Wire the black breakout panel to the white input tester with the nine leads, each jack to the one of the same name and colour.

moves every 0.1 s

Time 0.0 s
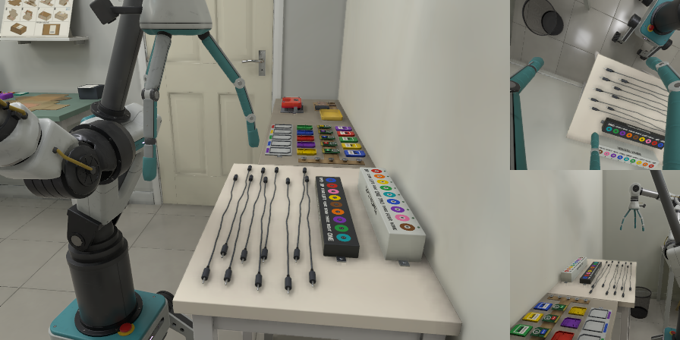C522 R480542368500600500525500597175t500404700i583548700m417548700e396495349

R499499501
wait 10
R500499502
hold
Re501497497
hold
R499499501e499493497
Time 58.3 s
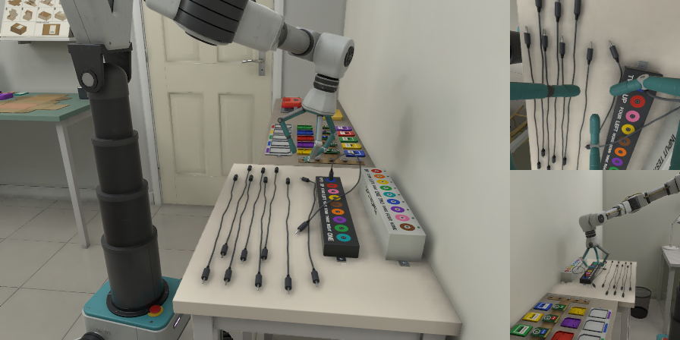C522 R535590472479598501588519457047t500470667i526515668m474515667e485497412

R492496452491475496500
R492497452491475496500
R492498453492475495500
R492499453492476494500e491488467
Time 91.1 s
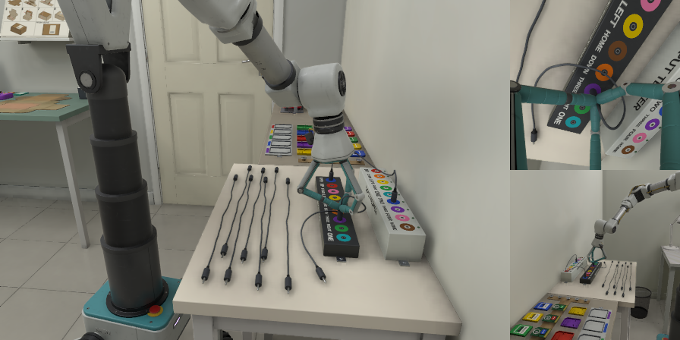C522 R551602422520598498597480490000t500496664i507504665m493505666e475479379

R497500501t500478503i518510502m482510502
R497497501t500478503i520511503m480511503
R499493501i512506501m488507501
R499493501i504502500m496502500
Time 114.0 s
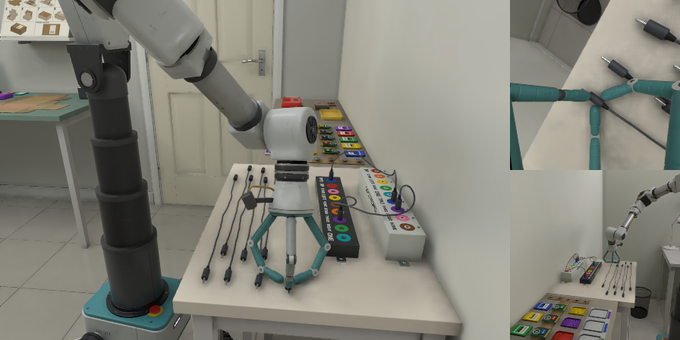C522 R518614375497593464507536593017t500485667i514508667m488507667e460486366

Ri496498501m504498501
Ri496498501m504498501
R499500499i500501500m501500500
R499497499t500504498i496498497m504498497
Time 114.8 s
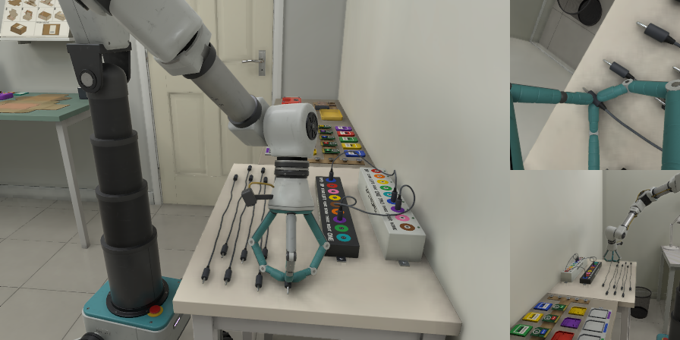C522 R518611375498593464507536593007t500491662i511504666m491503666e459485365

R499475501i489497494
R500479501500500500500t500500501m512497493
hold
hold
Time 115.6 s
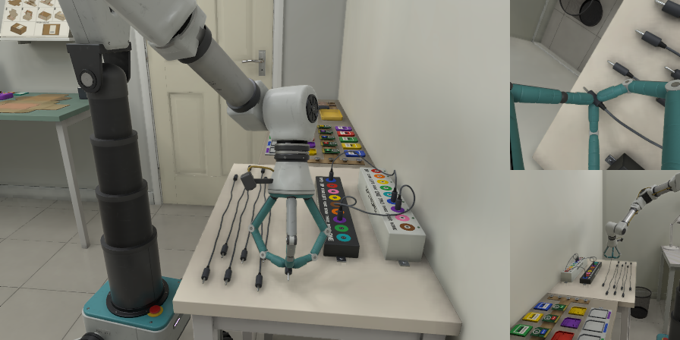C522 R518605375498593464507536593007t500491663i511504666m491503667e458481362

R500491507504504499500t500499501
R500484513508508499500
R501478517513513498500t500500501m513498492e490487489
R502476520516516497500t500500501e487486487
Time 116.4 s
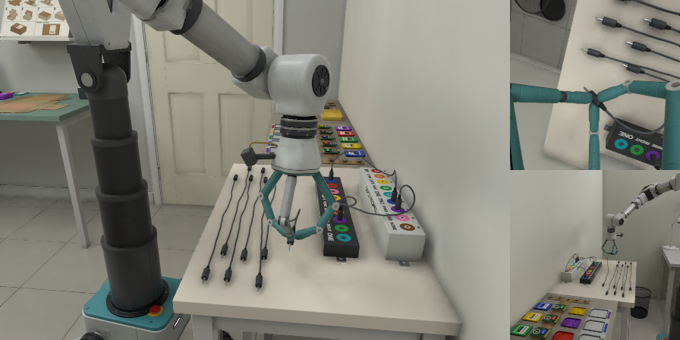C522 R520595385498599489532511594008t500489664i510505666m491503666e451476356

R515480521518518492500t500500501
R517481521518518491500i488498493
R519484519517519490500
R522486518516519489500m513499492
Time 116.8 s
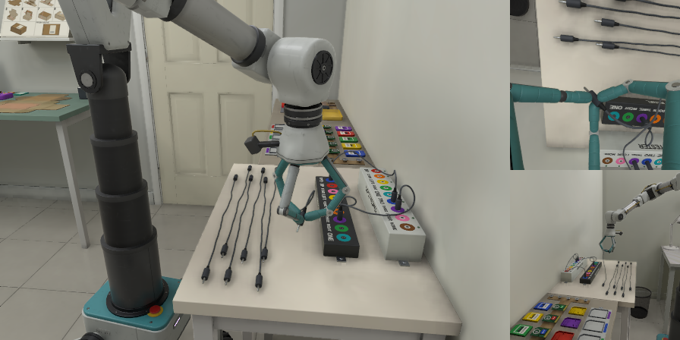C522 R526589393507599508550490586008t500489665i510505666m491503666e446475353

R524488517516519488500
R525489517515518487500
R526491516515518486500
R527493516514518486500
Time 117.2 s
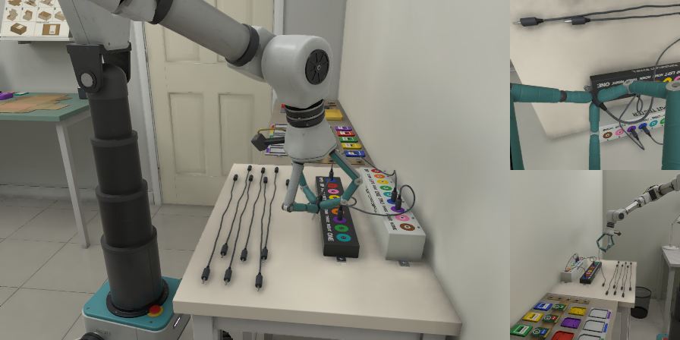C522 R535586398522595521563470571009t500488665i511505666m492504666e442477351

R527496516513518485500
R528500516512518484500
R526506515512518484500i488498493
R525511515511518483500
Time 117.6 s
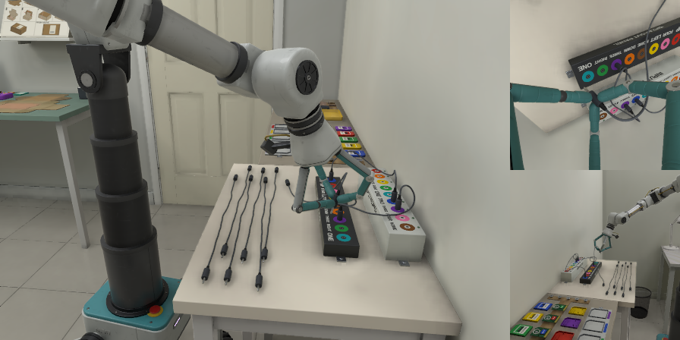C522 R545585403541587527569451553009t500488665i511505666m492504666e438483351

R521519513510517483500
R515525511508516484500
R508528507506511488500
R503527504
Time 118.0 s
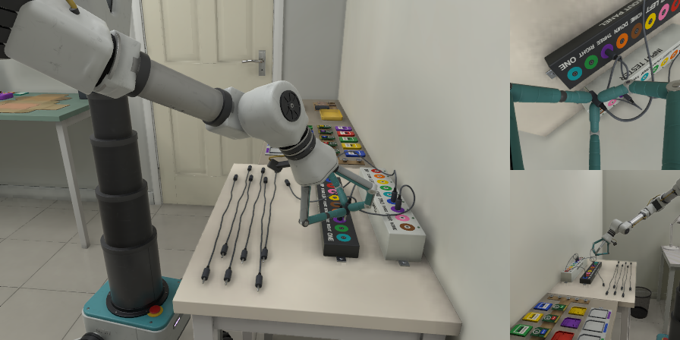C522 R552592406559577526568436536009t500488665i511505666m492504666e433498355

R501519503502503496500
R500511502t500500501i487498494
hold
hold
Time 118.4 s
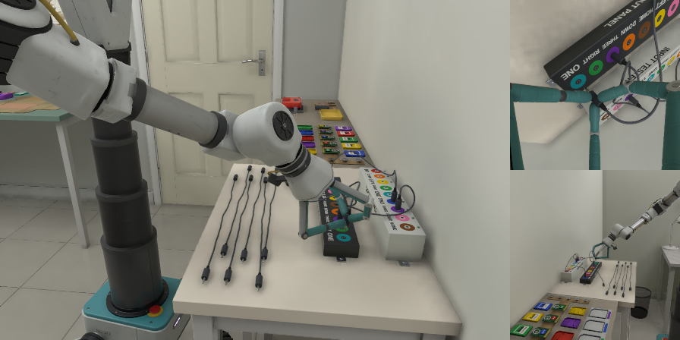C522 R553597406562574526567433533009t500488666i510505666m492504666e431504357

Rt500507496i488494495m512494494
hold
Rt500507496
R499500501i487494493m513494492
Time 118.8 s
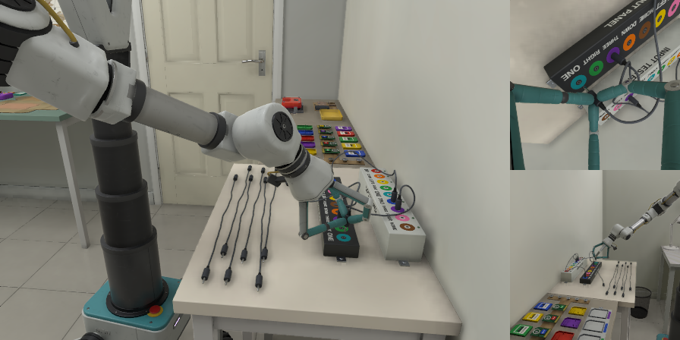C522 R553597406562574526567433533006t500492663i510504667m491503668e431504357

R499503500
R499505500m514495492
R499506500t500503500m514495492
R499506500
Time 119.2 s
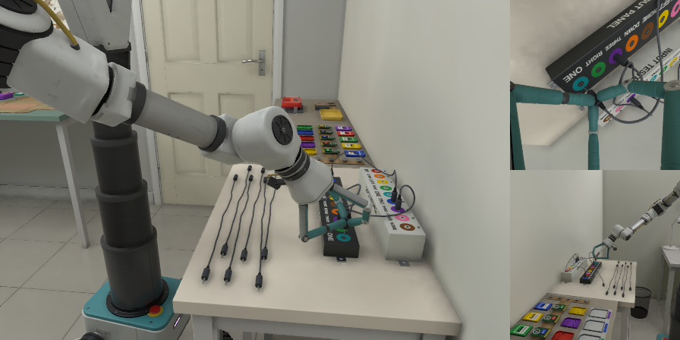C522 R553598406562574526567433533005t500493662i510504668m491502668e431505357

R498506501
R498506501
R498505501
R499504501
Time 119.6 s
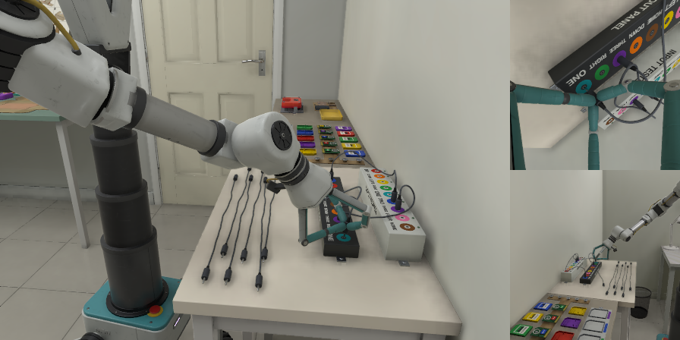C522 R553600406562574526567433533004t500494662i510504668m491502669e431506358

R499503501
R499502501498500502500
R498501501496501508500e518484498
R497501501494501514500
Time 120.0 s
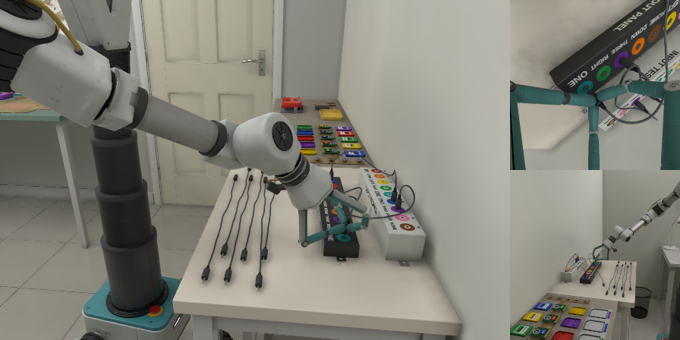C522 R552601406561576525568435534004t500495662i510504668m491503668e433505358

R497500500493501519500
R496500500492501521500
R496499500492501522500
R496499501492501522500
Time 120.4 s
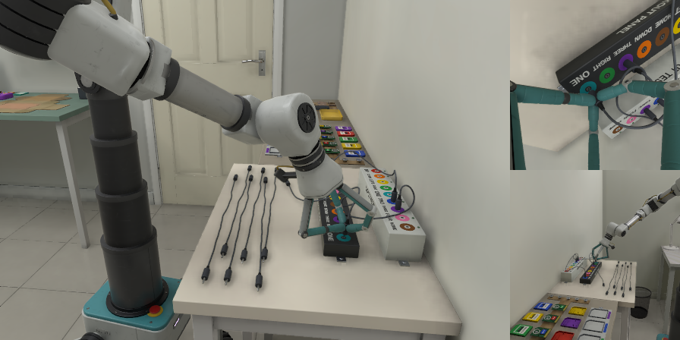C522 R551602405545588518580452537005t500494663i511504668m491502668e444496359

R497499501492500523500
R497498502492500520500t500503499i486494492m515494491
R497500502494500514500
R496502501497500508500
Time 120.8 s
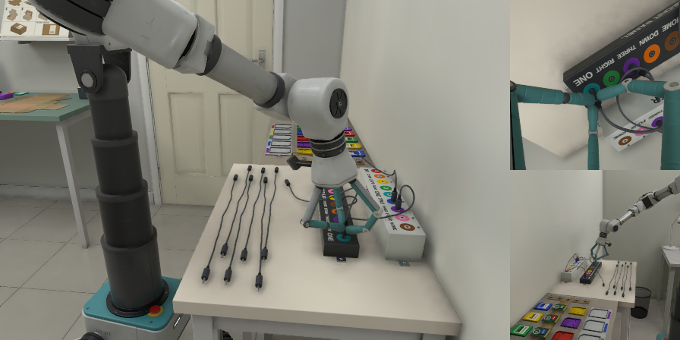C522 R550603405525596511588473540005t500494664i511503668m490502669e456491364

R496505500t500504498
R496508500
R497510500
R497510501
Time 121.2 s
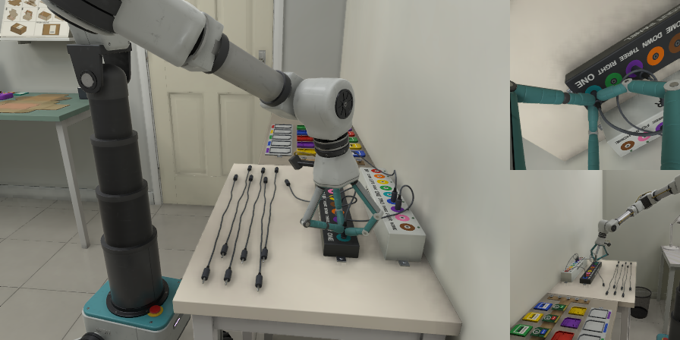C522 R549604405522597510588476540006t500494663i511504668m490503669e457491366

hold
hold
hold
R497504500t500502499i487495493m515495492
R497502500t500494502i496500497m505500496
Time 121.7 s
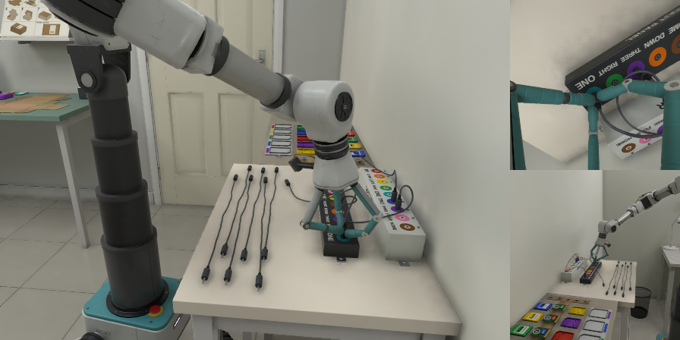C522 R549605405522597510588476540006t500494663i511504667m490503668e457492366

R497501500t500482504i509507500m491508499
R498499501t500477504i515510500m484512499
R499496501i516510502m483511501
R500494502i508505501m491505501
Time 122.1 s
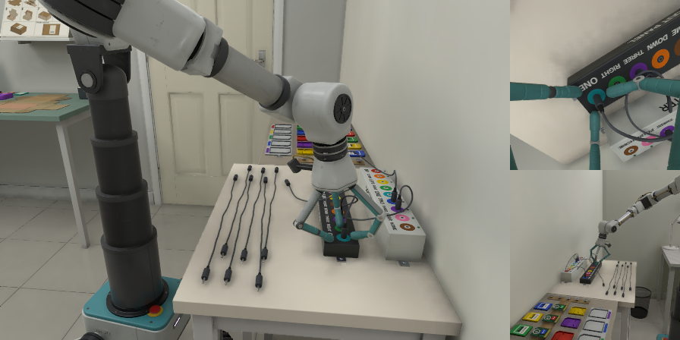C522 R548605405522597510589476540043t500472667i524514667m476514667e457492366

R500494501m498501500
R500493501
R500487501
R500479502e498487494
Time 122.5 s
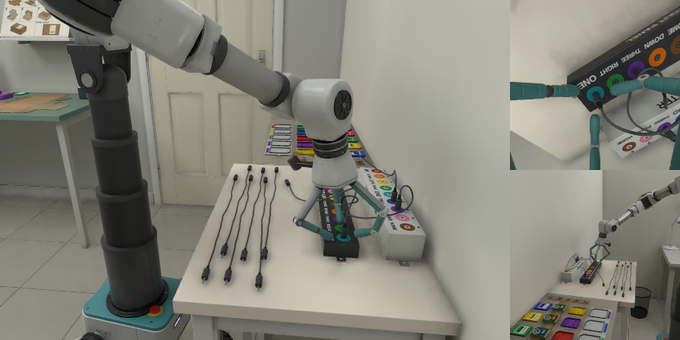C522 R548603404522597510588476540047t500470667i526515668m474515667e457491365

R499466504e498481491
R497456508e497477489
R494450518499504501500e499477491
R491449528499508503500
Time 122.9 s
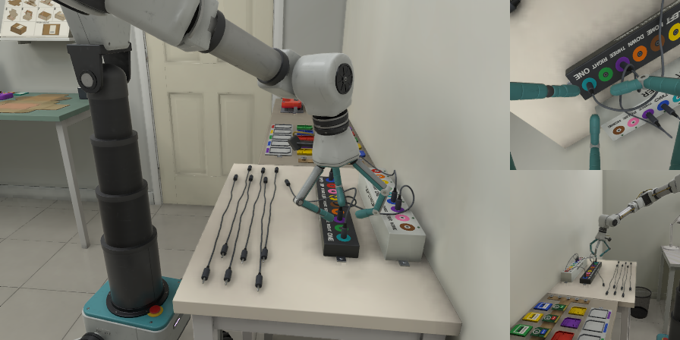C522 R548592406523597509589476539047t500470667i526515668m474515667e456485362

R490457537498514505500
R489468540498519506500
R488480542498523507500
R488487542498524508500
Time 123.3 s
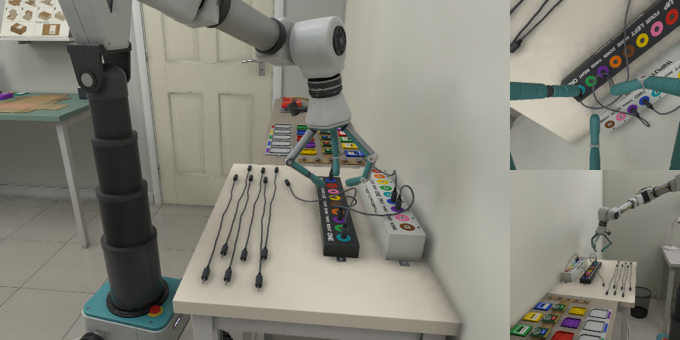C522 R545581417518598504595481523047t500470667i526515668m474515667e460481364

R488493544499525508500
R488497544499525509500e524505525
R487500544500525508500e523505525
R488502544501525508500
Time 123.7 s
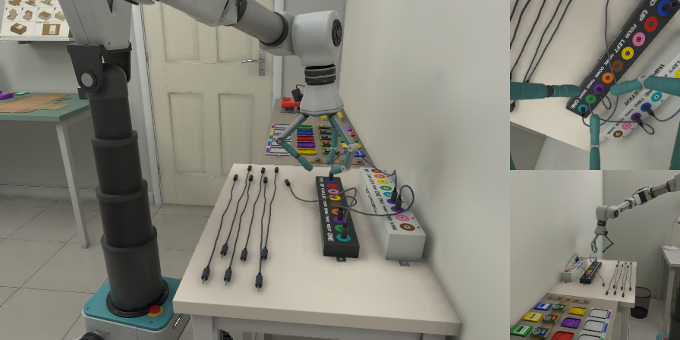C522 R541580430510599500599490497047t500470667i526515668m474515667e467483372

R488503544501525508500
R488503544502525508500
R488503544502525508500
R488503544503525508500
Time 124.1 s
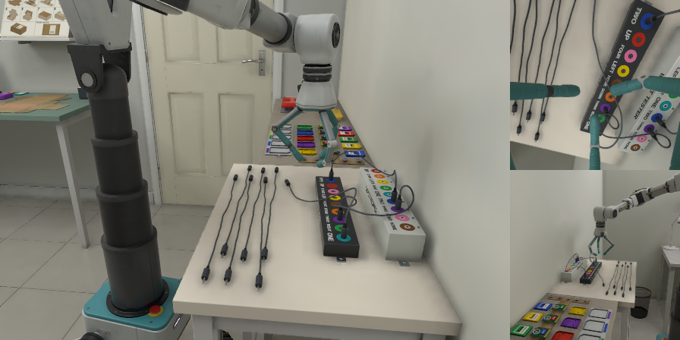C522 R537581443501600500596499471047t500470667i526515668m474515667e473486380

R488503543503525508500
R488503543504525507500
R488504543504524507500e509512521
R489504544505525507500e507513520
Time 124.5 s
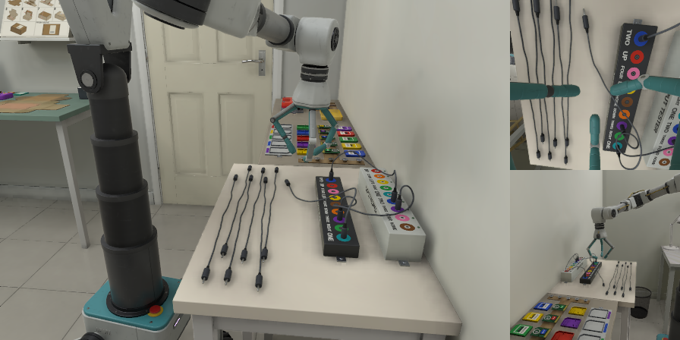C522 R533583456494600504584507447047t500470667i526515668m474515667e477490387

R489507543505525507500e505514519
R489509543506525506500e503516517
R489512541506525505500
R489515540507525505500
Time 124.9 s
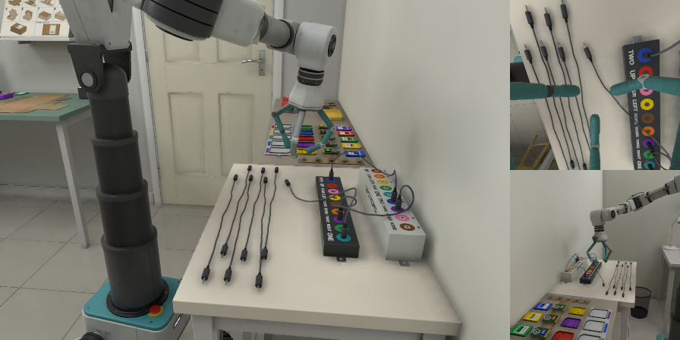C522 R529585470489599512566517427047t500470667i526515668m474515667e478495393

R490519538507525505500
R492523535507525504500
R493528530507525504500
R494533525508524503500
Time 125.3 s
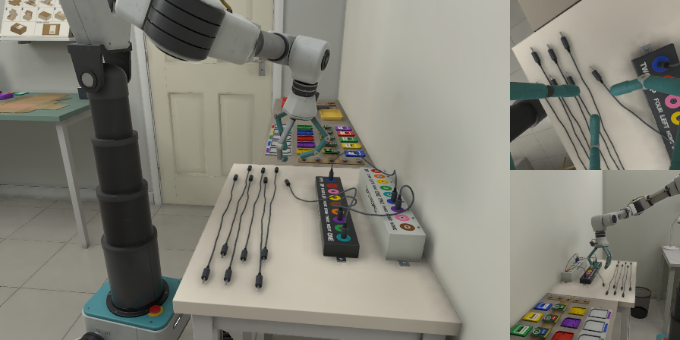C522 R527592481489597522544525414047t500470667i526515668m474515667e476503397

R495537519508524502500
R497539514508523502500
R498538508506519501500e483525501
R499533505505513500500e487519502
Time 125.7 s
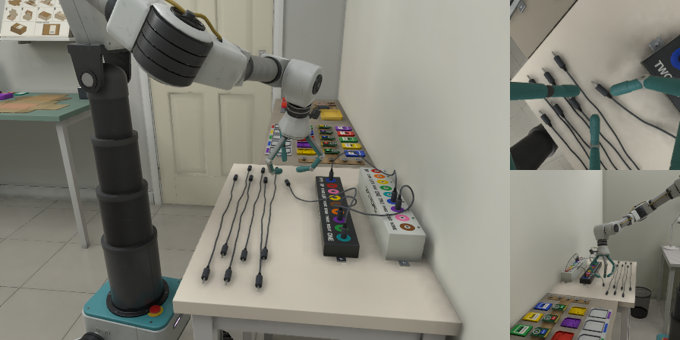C522 R526603487493594532521533408047t500470667i526515668m474515667e471512398

R499523502
R499512502501504500500
R499505501
R499501501500501500500
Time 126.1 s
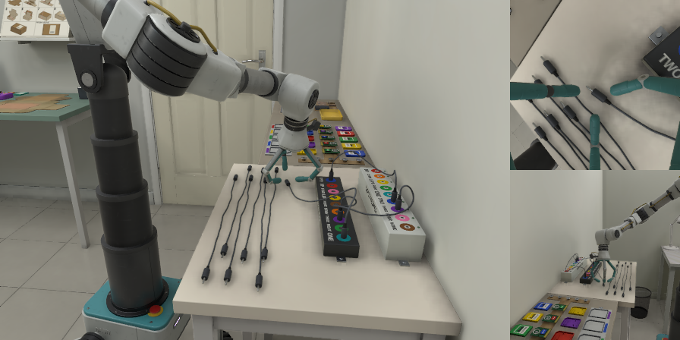C522 R526609487495594535515535408047t500470667i526515668m474515667e469515399

hold
hold
R500503501t500502500i498499499m502499500
R501508501t500504500i496498499m504498500
